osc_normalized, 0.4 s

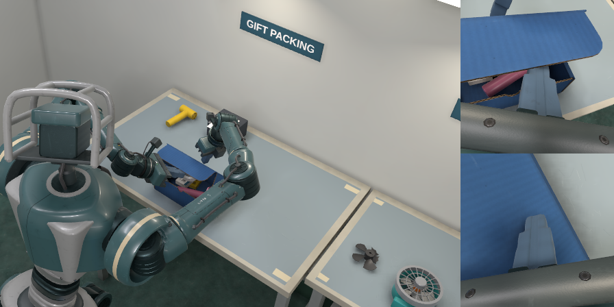R 573 -8 131, 3 34 -94, 95 -31 -8, 0. L 432 -16 168, 78 -38 -50, -44 -90 0, 0. Base. Camera -525 -781 1312, 65 40 -65, 58 -81 9

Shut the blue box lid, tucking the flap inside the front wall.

[0.000, 0.000, 0.000, 0.000, 0.000, 0.000, 1.00, -0.024, 0.018, 0.044, 0.000, 0.000, 0.000, 1.00, 0.000, 0.000, 0.000]
